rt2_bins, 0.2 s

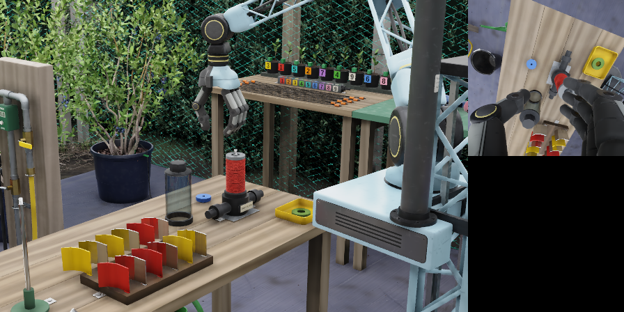R 734 20 256, -1 0 -100, -92 -39 1, 62, tips 0 -43 176, 30 41 178, 0 42 178, -30 41 178. Camera -770 1302 745, 72 -64 -28, -66 -75 0

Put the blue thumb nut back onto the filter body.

0 160 129 111 128 128 128 151 128 128 128 128 128 128 128 128 128 128 128 128
